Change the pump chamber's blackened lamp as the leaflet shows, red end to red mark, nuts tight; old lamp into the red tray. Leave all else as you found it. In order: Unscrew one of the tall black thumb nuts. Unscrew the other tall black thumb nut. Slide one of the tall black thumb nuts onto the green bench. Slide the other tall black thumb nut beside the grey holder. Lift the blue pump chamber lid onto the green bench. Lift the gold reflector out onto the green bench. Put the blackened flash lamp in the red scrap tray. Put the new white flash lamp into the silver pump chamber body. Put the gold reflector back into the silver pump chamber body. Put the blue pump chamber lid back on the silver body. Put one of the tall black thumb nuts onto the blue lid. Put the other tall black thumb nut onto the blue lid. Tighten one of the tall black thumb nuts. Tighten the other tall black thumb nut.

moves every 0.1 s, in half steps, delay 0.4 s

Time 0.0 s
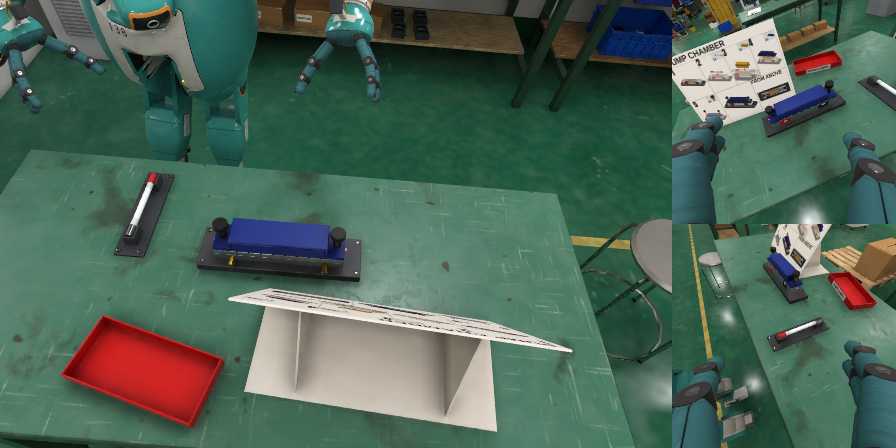C554 R374638423564566461454493412126t500425646i512574647m488574647e300656477 L505625412483558421412527539126t500575645i512426647m488426647e534624522

hold
B500501500
B500504501
B500507501
B501511501
B501515502
B501519503
B501522503
B501525503
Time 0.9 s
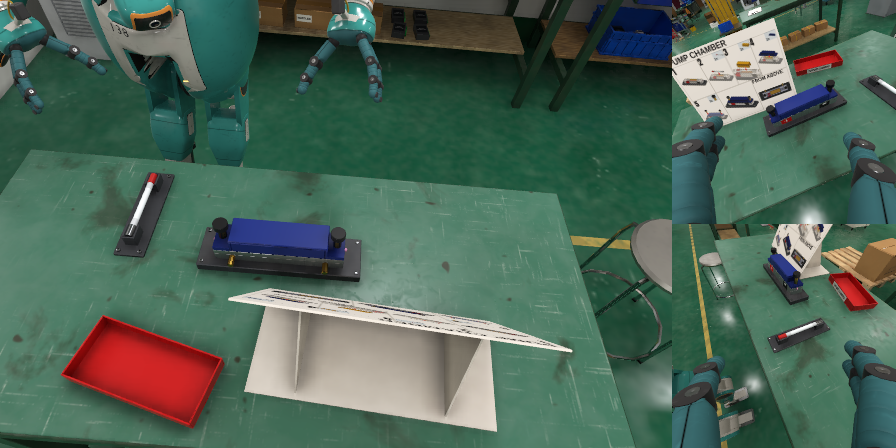C554 R376638423565566461454493412126t500425646i512574647m488574647e302656477 L507625412483558421412527539126t500575645i512426647m488426647e537624521

B501527504
B501529504
B501532504
B501534505
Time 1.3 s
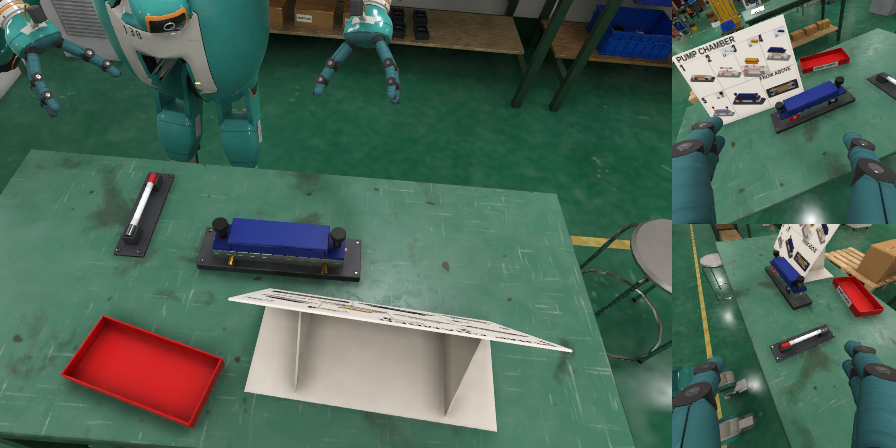C554 R386638421565566462455493411126t500425646i512574647m488574647e312656474 L516625411483558421412527538126t500575645i512426647m488426647e546624521

B502535505
B502536505
B501537505
B501538505
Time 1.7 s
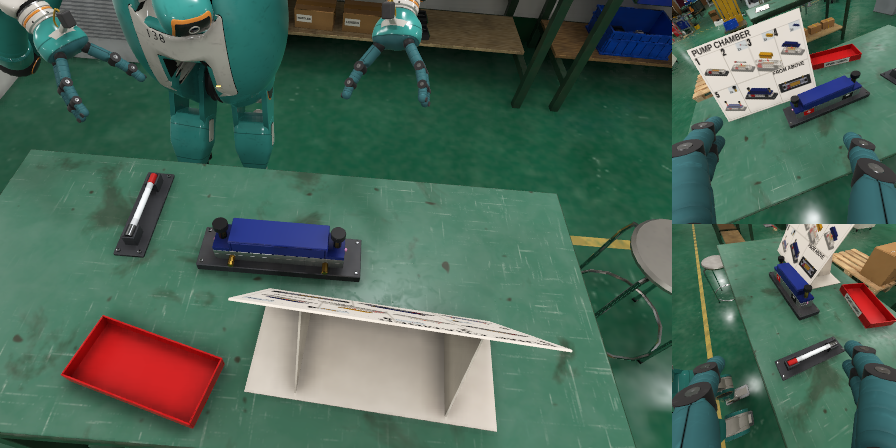C554 R400638418565566462456493411126t500425646i512574647m488574647e326656470 L531625410484558420411527537126t500575645i512426647m488426647e560624520

B502538505
B502537505
B501537505
B501536505
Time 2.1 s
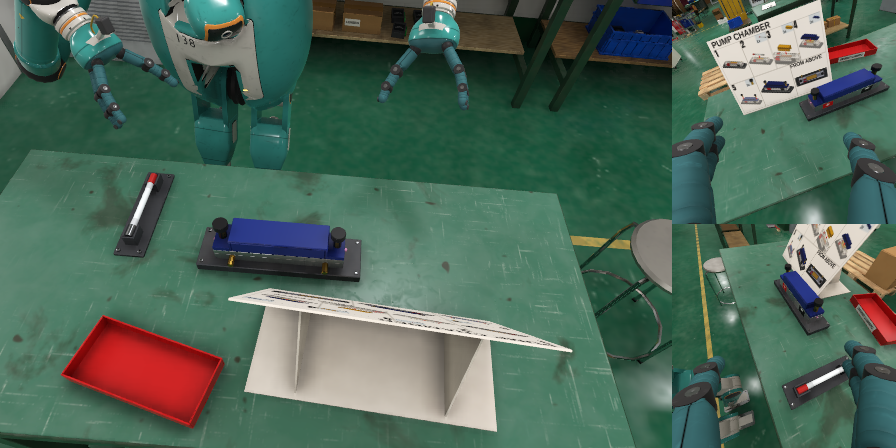C554 R418639415566566464457493410126t500425646i512574647m488574647e343656466 L548625409486559420411527536126t500575645i512426647m488426647e576624520

B502534505
B502532505
B501530505
B501528504
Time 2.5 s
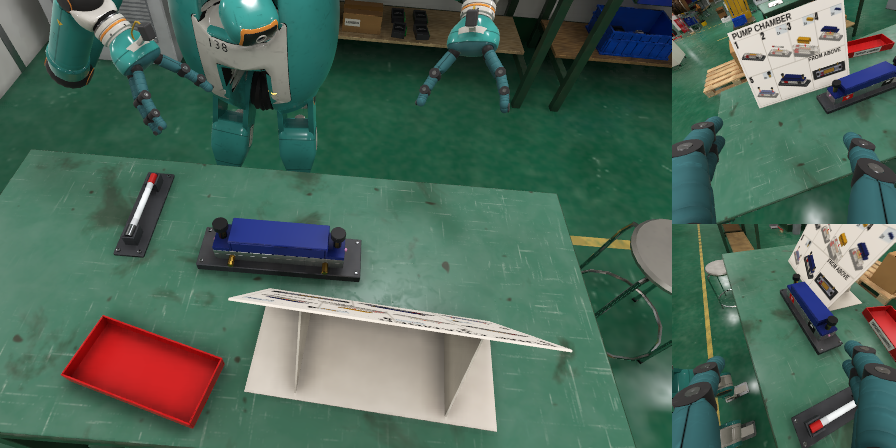C554 R436639412567566465459493409126t500425646i512574647m488574647e360656462 L566625408487559420410527534126t500575645i512426647m488426647e592624520

B501526503
B501523503
B501519503
B501516502
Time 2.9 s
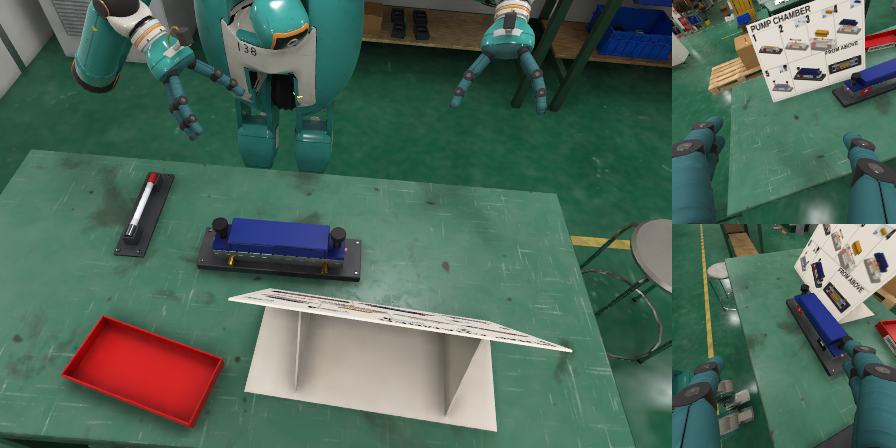C554 R451639410567566466460493409126t500425646i512574647m488574647e374656459 L582625408488559420410527533126t500575645i512426647m488426647e605624520

B500512502
B500509501
B500505501
hold
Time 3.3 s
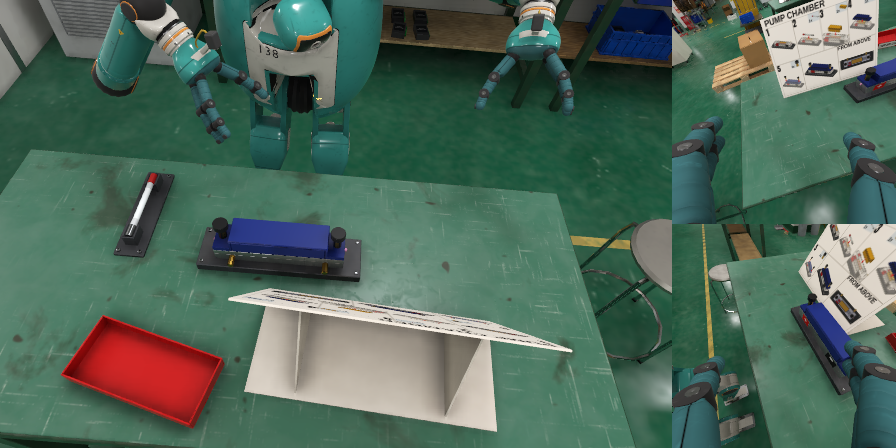C554 R461638409567566466461493408126t500425646i512574647m488574647e383656457 L592625408489558420409527532126t500575645i512426647m488426647e614624520

hold
hold
hold
hold
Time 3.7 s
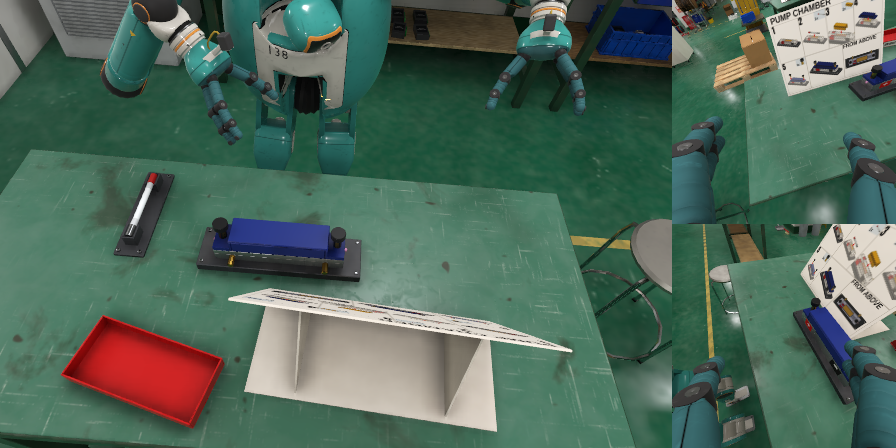C554 R465638409567566466461493408126t500425646i512574647m488574647e386656457 L596625408489558420409527532126t500575645i512426647m488426647e616624520

Le499508496
Le493530484
Le487550473
Le483558463
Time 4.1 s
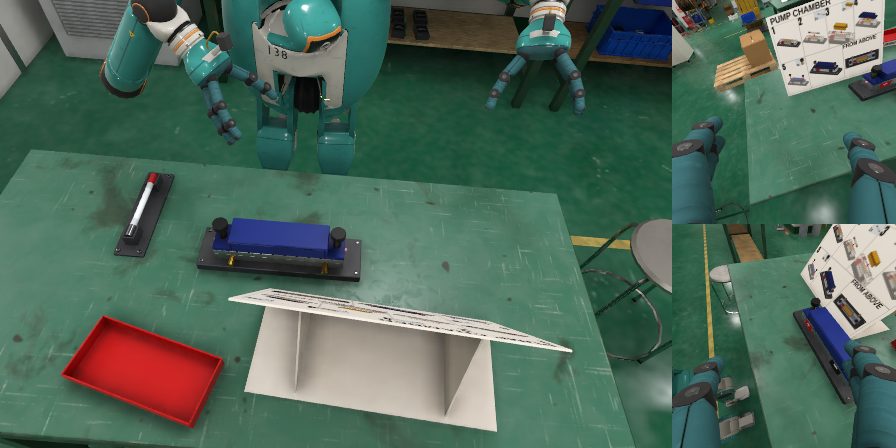C554 R465638409567566466461493408126t500425646i512574647m488574647e386656457 L595625408489558420409527532126t500575645i512426647m488426647e616624520

L501498499e482560459
Le480556455
L501500501e477554455
R499498496504502501500t500507500i500493500m500493500 L493500493501504499500t500492500i500508500m500508500e487536453
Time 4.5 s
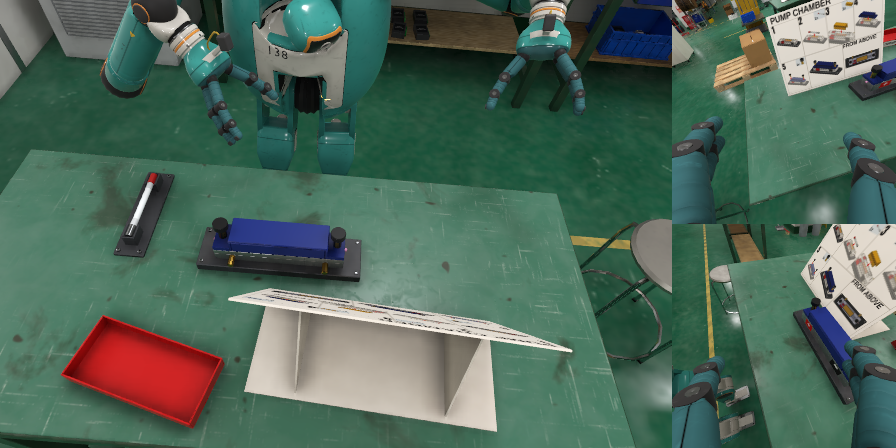C554 R465639409567566466461493408126t500425646i512574647m488574647e386657456 L595625408489558420409527532126t500575645i512426647m488426647e614634515

R496490484511508503500t500512500i500488500m500488500 L475500475506512500500t500488500i500512500m500512500e510506450
R493486473520514506500t500511500i500489500m500489500 L456500459508520500500t500489500i500511500m500511500
R491482469524518507500t500509499i500490499m500490499e490450442 L442494451510526496500t500491500i500511500m500511500
R491482469524520507500t500507500i500489500m500489500e476438442 L432494449511530491500t500493500i500511500m500511500
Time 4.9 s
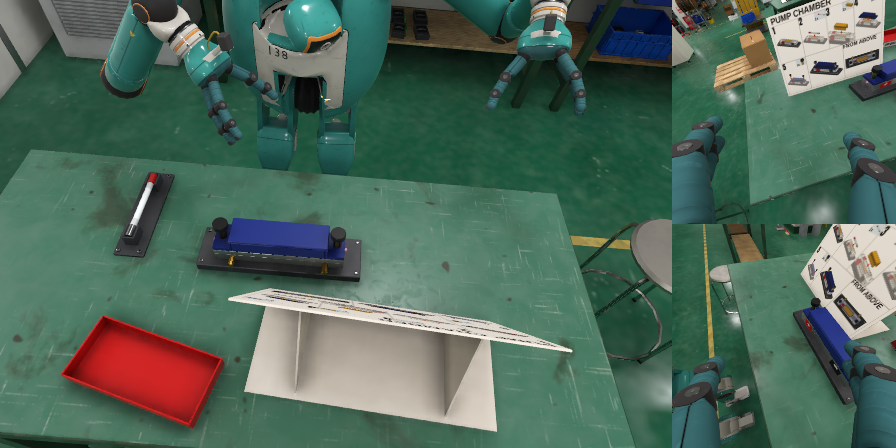C554 R465638409567566466461493408126t500425646i512573647m488573647e386656456 L595625408488558420409527532126t500575646i512426647m488426647e609645505

R491480469523522508500t500506500i500489500m500489500e477434446 L425490451511532489500t500494500i500511500m500511500
R491480469523522508500t500506500i500488500m500488500e483434452 L418490452511534489500t500494500i500511500m500511500
R490480467523522508500t500506500i500489500m500489500e484432456 L416490453510538487500t500494500i500511500m500511500
R490482467523522508500t500507500i500489500m500489500e489434460 L414492456510540487500t500493500i500511500m500511500
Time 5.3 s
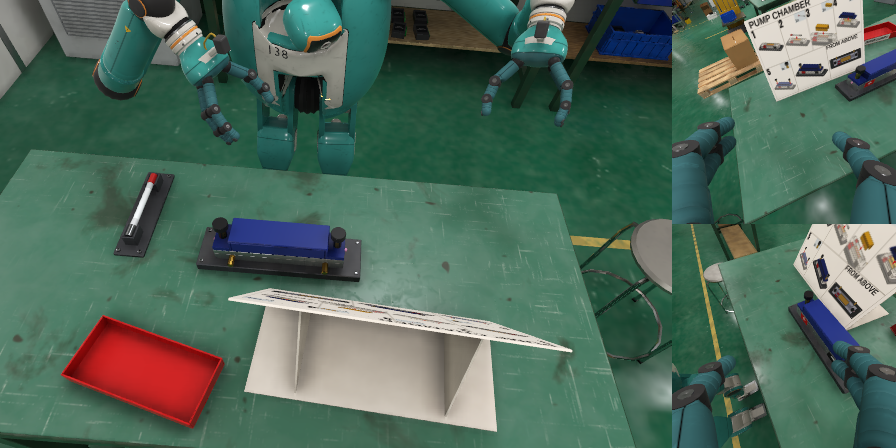C554 R463635403561574470451505413101t500440646i512558647m488558647e384646444 L584624399477564427417526549101t500560646i512442647m488442647e617637490

R493480467520522508500t500508500i500488500m500488500e491434463 L412490461510540487500t500492500i500511500m500511500e498436397
R493480467520522508500t500509500i500488500m500488500e494432466 L412488463510542484500t500491500i500512500m500512500e486444393
R491482469520524508500t500509500i500489500m500489500e497434469 L414490465508542483500t500491500i500512500m500512500e470454388
R491480469518524510500t500509500i500495500m500495500e500434472 L414488468508542483500t500491500i500505500m500505500e455466387
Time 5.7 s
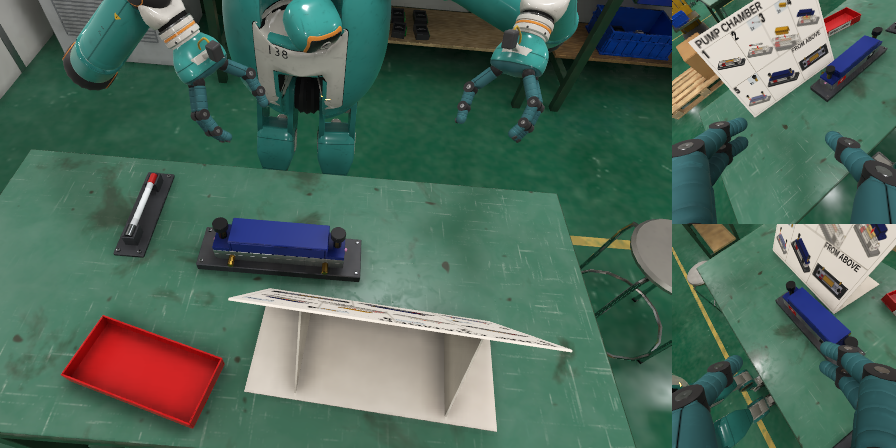C554 R461631396551582475436516425080t500447646i512544647m488544647e381631434 L565623388465573441436528572080t500553646i512456647m488456647e622622469

R491480469517524511500t500511500i500496500m500496500e503436475 L415488472508544483500t500490500i500504500m500504500e442476388
R490480467516524510500t500512500e506436477 L419488473508544480500t500489500e432478395
R491482469516524510500t500507499i500492499m500492499e508438480 L424490475507544479500t500493498i500508498m500508498e425478403
R491482469516526510500i500499500m500499500e513438479 L428488476506542477500t500497500i500501500m500501500e426466415
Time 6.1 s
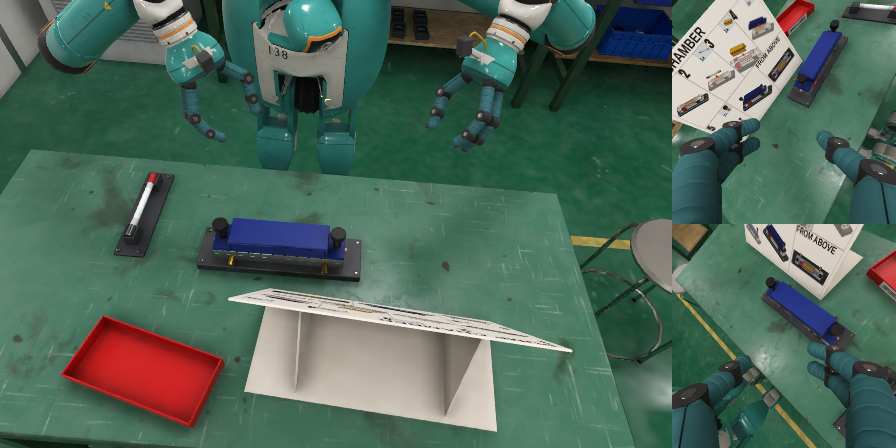C554 R459627389541589480423522440056t500458646i512531647m488531647e380616427 L546621381459581459465528590056t500542646i512469647m488469647e615611444

R493482467516526513500t500502500e517438480 L434490479506542477500t500493498i500505499m500505499e433448431
R493480467514526511500e521440482 L439490479507540479500t500498500i500498500m500498500e438436444
R493480467513526513500e521442484 L446488477506538477500i500498500m500498500e436432451
R491484469513526513500e524444484 L452492475506536477500e435434458
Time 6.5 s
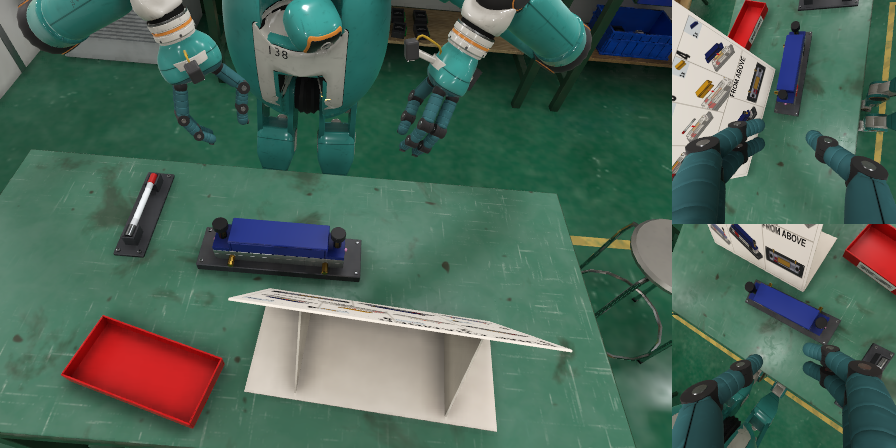C554 R457624383531594485413522456041t500469646i512527647m488527647e382606423 L530619376461589476497525597042t500532646i512473647m488473647e603607427

R491482469510526513500e528446486 L456492473504536479500e433436465
R493480467510526513500e533446487 L463488472503534477500e432436472
R494480469511526514500e537448489 L469490472503530477500e431446476
R493482470509526514500e538450490 L476492470503526480500e436454482
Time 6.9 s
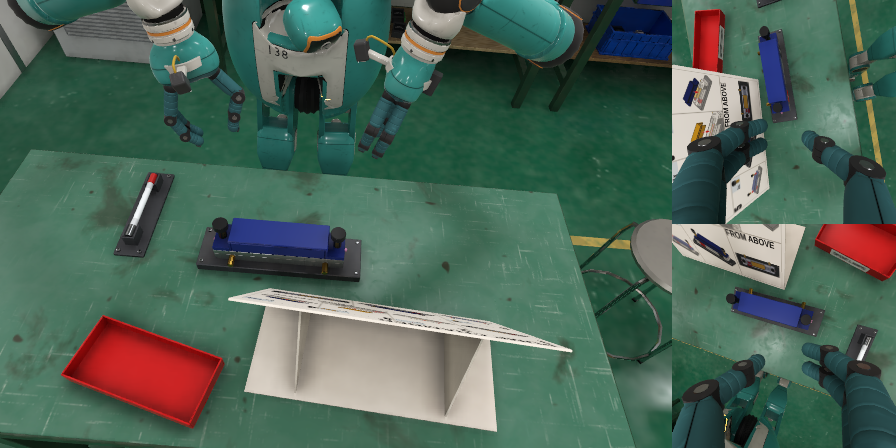C554 R455619375518598492403516480040t500471646i512528647m488528647e387589418 L515617371475596493535516592038t500529645i512473646m488473646e585590411

R494484472506524514500e535454493 L487490473500522480500e448454490
R494488477504518510500e528466494 L496488482497514483500e465464496
R497494492501508504500 L499494493e484484499
hold
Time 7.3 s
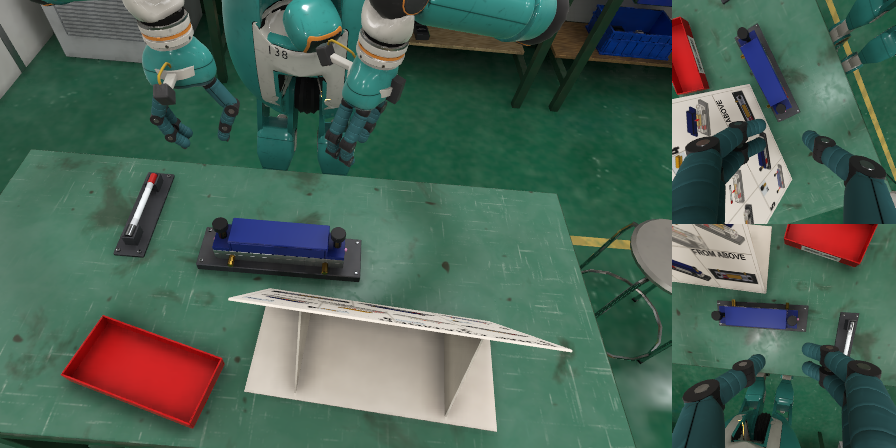C554 R453615368506600498400506501040t500471646i512528647m488528647e395578415 L507615365491600501559505581039t500529645i512472646m488472646e569578405

R500498500
R501500499500500500500
hold
R500500500
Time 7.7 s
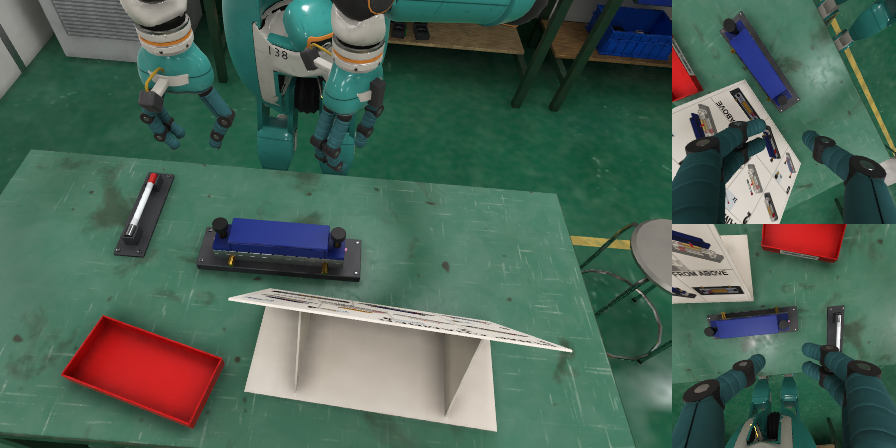C554 R451613364500600500401500511040t500471646i512528647m488528647e399573415 L506613361500600500566500575039t500529645i512472646m488472646e565573405

R499506499 L500506497
R499520496503500500500e497528486 L500522497503500500500e503520489
R499538496e491556472 L499538496e508542475
R499554496504500501500e484576462 L500552494503500500500e516560465
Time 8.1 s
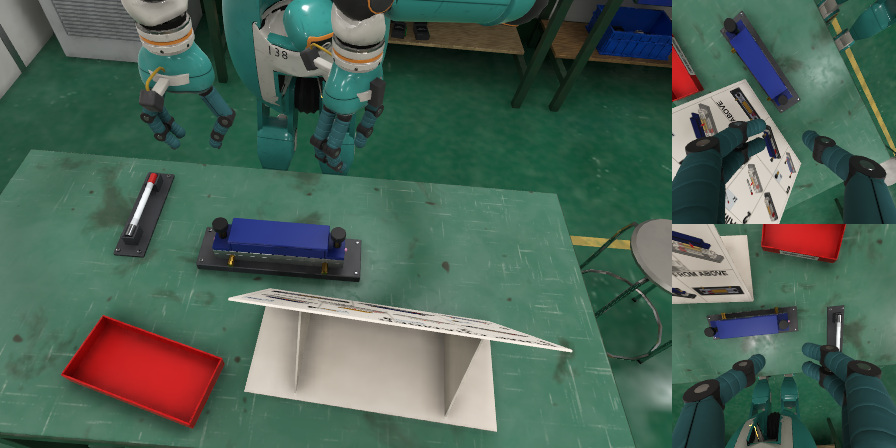C554 R452613364500600500401500511040t500471646i512528647m488528647e399573415 L507613361500600500566500575039t500529645i512472646m488472646e565573405

R500548497e484576465 L500546497e517562466
R501548501500500500500e486578469 L501548501500500500500e513564470
R500542503e489568475 L500542503e510560476
R500538503e491562477 L500538503e507556479
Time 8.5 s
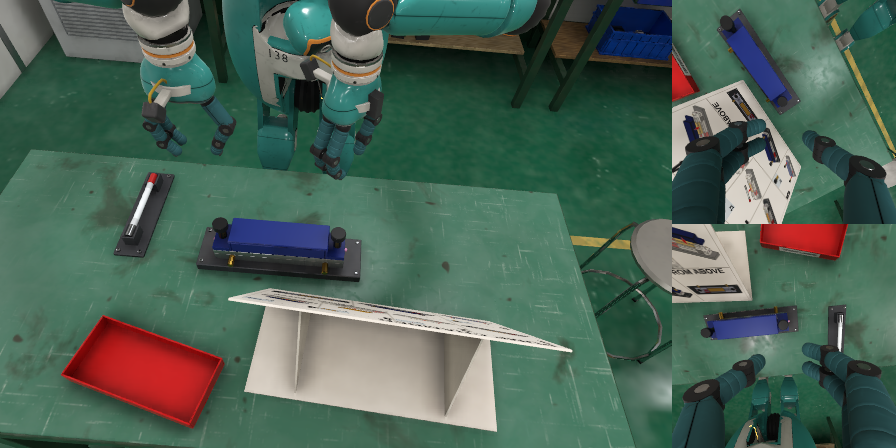C554 R451621364500600503401500511040t500471646i512528647m488528647e397584409 L506621361500600502566498575039t500529645i512472646m488472646e566582400

R500534500e494558480 L499534501e506552480
R500534500e496556482 L501534501e504552482
R500536503497500500500e496554484 L500536500e503556483
R501536501e494546489 L500536500497502500500e501554484
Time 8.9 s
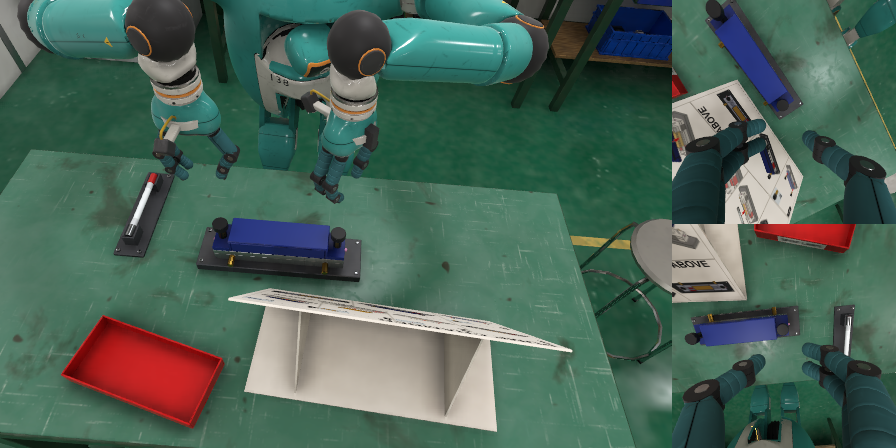C554 R451632364500600503401500512040t500471646i512528647m488528647e395600403 L506632361500600502566498575039t500529645i512472646m488472646e569596394

R500534500e496538490 L500534500e501550487
R499532501e496536490 L501532501e500546489
R499536501e496540493 L501536501e500548489
R500536500e496538493 L499536501e499546490
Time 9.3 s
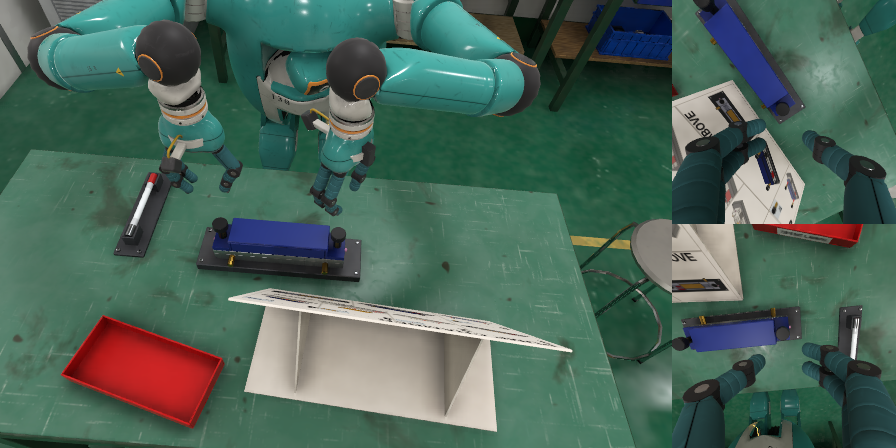C554 R451639364500600502401500512040t500471646i512528647m488528647e394610400 L506639361500600502566498575039t500529645i512472646m488472646e570605391

R500536500499500501500e496536493 L499536501e499548490
R500534503e497538494 L500534500499500499500e499548490
R501526501e499534493 L500524500e497542492
R500512500499500499500e500520497 L500512500499500501500e496526493
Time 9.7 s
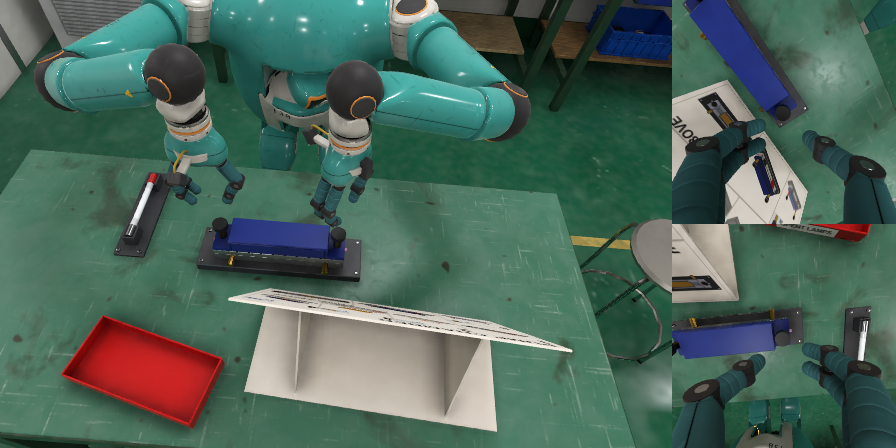C554 R451647364500600502401500512040t500471646i512528647m488528647e393619398 L507647361500600501566499575039t500529645i512472646m488472646e570617389

hold
hold
L499504501
hold
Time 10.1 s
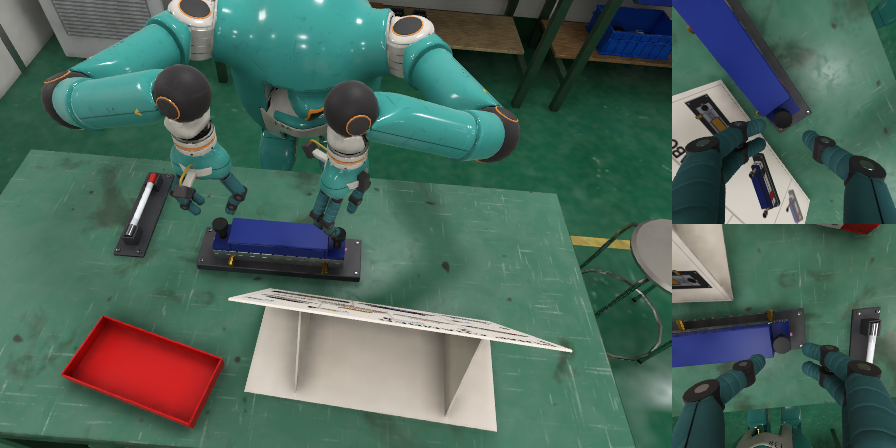C554 R451654364500600501401500512040t500471646i512528647m488528647e392627397 L507654361500600500566500575039t500529645i512472646m488472646e569628386

hold
R503520500500488500500t500502500i500498500m500498500e494500503 L499522501500512500500e508500503
R506540500500478500500t500507499i500495499m500495499e489498506 L496540501500522497500t500494499i500505499m500505499e514496506
R504542501500480500500t500503499i500497499m500497499e487496507 L497540500501520499500t500498500i500502500m500502500e514492506
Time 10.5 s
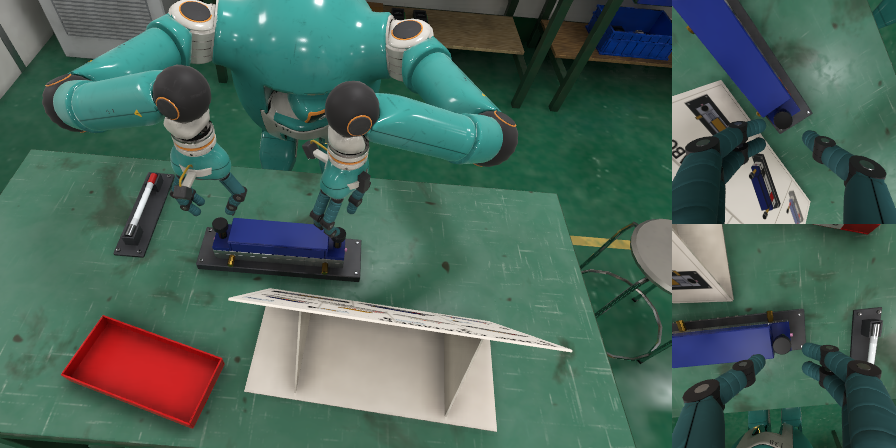C554 R451654364500600500401500512040t500471646i512528647m488528647e392627397 L506654361500600500566500575039t500529645i512472646m488472646e569628386

R503536500500488500500t500501500i500499500m500499500e489494506 L499532501500512500500t500493498i500505499m500505499e511492506
R503532500500494500500t500498500i500501500m500501500e490490507 L501530501500506500500t500501501i500499501m500499501e514492506
R501528501e492488506 L501526501i500499501m500499501e511492506
R501516501e496490504 L500516500e510494504
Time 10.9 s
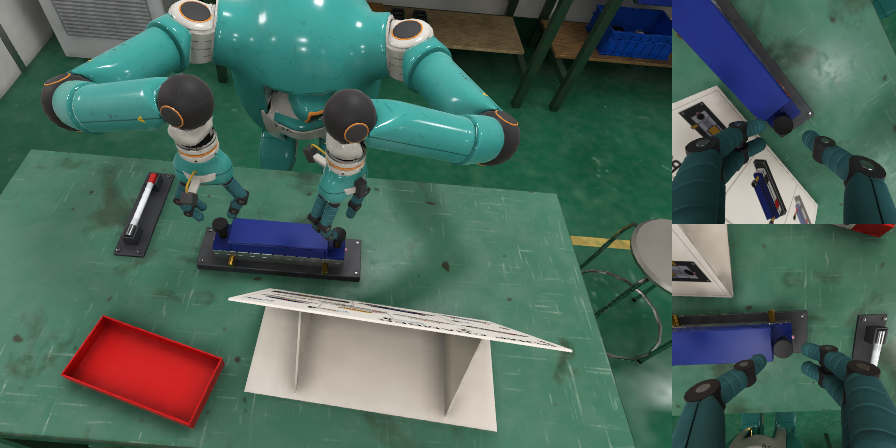C554 R452659364500600500400500501033t500475645i512525646m488525646e390627398 L506659361501600500574500567035t500526645i512474646m488474646e571627387

R500506500e500500500
Re501504499
Rt500503500i500497500m500497500 Lt500496500i500505500m500505500
Rt500511500i500489500m500489500 Lt500492500i500508500m500508500
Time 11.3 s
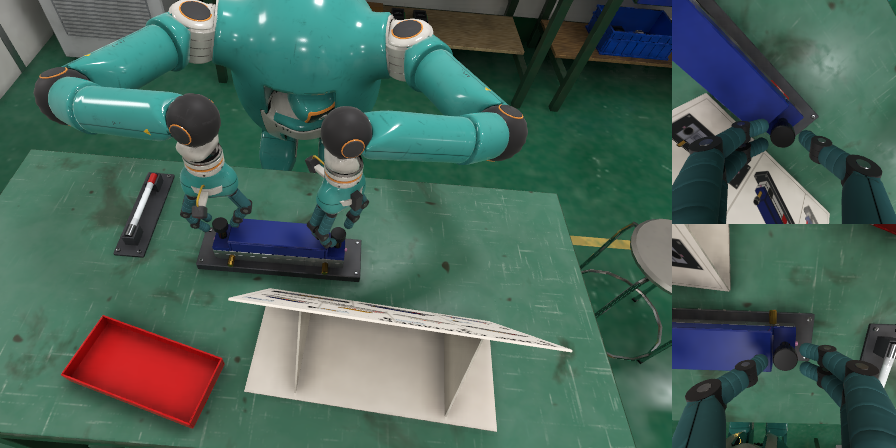C554 R453666364500600500400500497035t500473645i512525646m488525646e389625399 L506665362501600500577499564034t500526645i512475647m488475647e573625388

Rt500505499i500497499m500497499 Lt500493498i500505499m500505499
Rt500501500i500499500m500499500 Lt500497500i500503500m500503500
Rt500503499i500497499m500497499 Lt500498500
Rt500513496i500489497m500489497 Lt500490497i500508498m500509498
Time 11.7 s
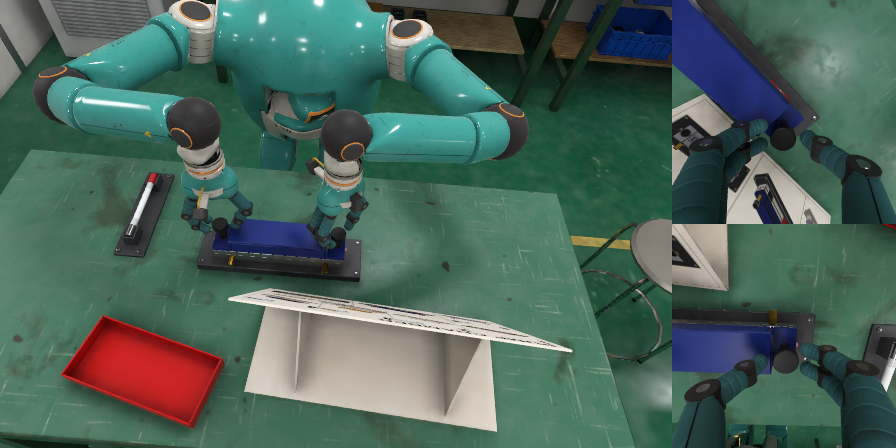C554 R453666364500600500400500497032t500475645i512524646m488524646e388625399 L506666362501600500577500564030t500524646i512477647m488477647e573625388

Rt500521492i500483495m500483495 Lt500481492i500514495m500515495
Rt500522490i500483494m500483494 Lt500477489i500516493m500518492
R500500500500492500500m500483494e497490503 L500500500500492500500t500478490i500514494
R500500500500454500500e497480503 L500500500500454500500t500483493i500510496m500514495e504474504
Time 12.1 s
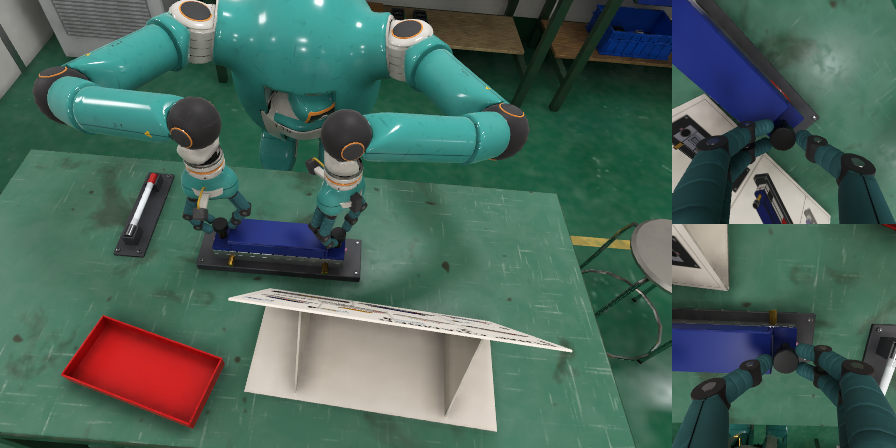C554 R453666364500600500400500497022t500480645i512519646m488519646e388625399 L506665362501600500577500564022t500520646i512481647m488480647e573625388

R500500500500412500500 L500500500499412501500t500484494i500509497m500513496
R499500499500394500500 L500500500499394501500t500483493i500510496m500514495
R500500497500392500500e501504499 L500500500500392500500t500485494i500510497m500514495e500488503
R500500497500392500500 L501500499500392500500t500484494i500511497m500515495
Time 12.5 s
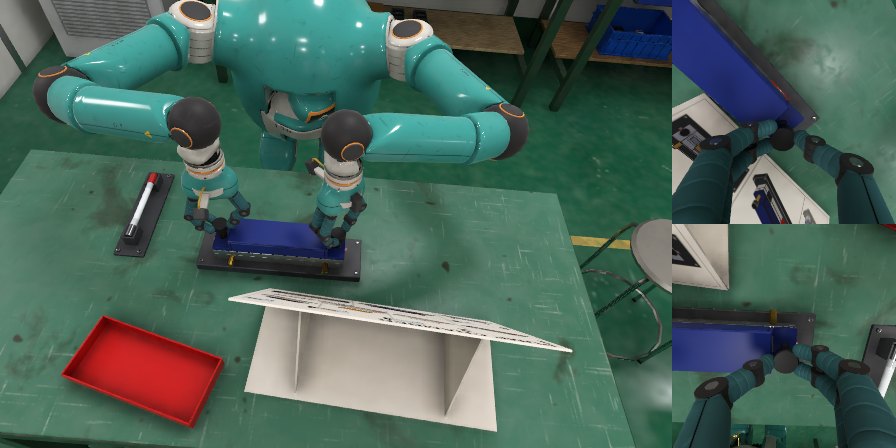C554 R453666364500600500401500490018t500482644i512517646m488517646e388623400 L506666362501600500572499570018t500518645i512485645m488482646e574623389

R500500497500392500500 L503500500500390500500t500482493i500513496m500517494
R500500497500390500500e499488501 L503500500500390500500t500480491i500515494m500519493
R500500497500390500500 L503500500500390500500t500479490i500516493m500520492
R503500497500392500500e500496500 L503500503500390500500
